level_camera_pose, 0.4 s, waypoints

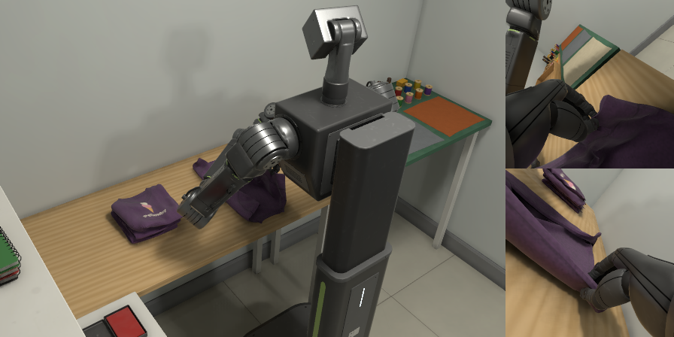R -7 1160 1673, -25 96 -10, -90 -26 -36, 0, tips 13 37 103, 17 47 105, 4 46 104, -10 42 102, -23 44 92. L 106 1089 1468, 7 100 4, -77 8 -63, 0, tips 13 -38 102, 17 -49 106, 4 -45 104, -11 -42 102, -23 -44 92. Base. Camera 1181, 2 59 81, 100 -3 0
R498790668475596490410474464000t500500500i500500500m500500500r500500500l500500500 L526772617507600504423508437000t500500500i500500500m500500500r500500500l500500500 B500500500

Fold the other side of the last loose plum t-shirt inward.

R496786668489599495409488461000t502515493i499490496m500496498 L526775616514598510422518440000t502487494i500513495m500503499l500499500
